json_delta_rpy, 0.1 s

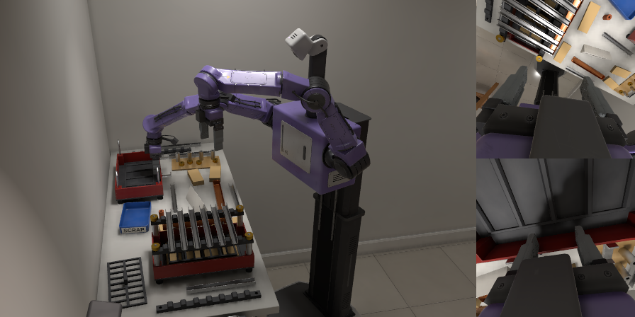R 523 -488 950, 3 -2 -100, -31 -95 1, 65. L 490 20 1283, 0 0 -100, 0 -100 0, 94. Base. Camera 1118 1344 1975, -43 -78 -46, -87 49 -1

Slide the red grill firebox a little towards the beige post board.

{"right": {"position": {"x": 0.3, "y": -0.9, "z": -3.1}, "rotation": {"roll": -0.1, "pitch": 0.8, "yaw": 0.0}}}
